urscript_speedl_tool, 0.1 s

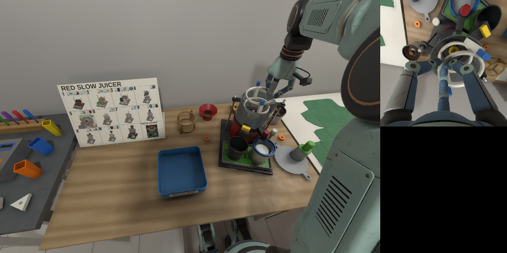R 316 370 458, 5 100 0, -98 5 21, 2, tips 0 -15 146, 5 3 146, -6 4 146. Base. Head -8 51. Camera 644, 0 78 63, 100 0 0

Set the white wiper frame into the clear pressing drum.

speedl(in_tool([-0.008, 0.012, 0.106, 0.00, 0.00, 0.00]), a=5)
rq_move(253)
set_thumb([0.000, 0.000, 0.000])
set_index([0.000, 0.000, 0.000])
set_middle([0.000, 0.000, 0.000])
set_base([0.000, 0.000, 0.00])
set_head([0.00, 0.00])
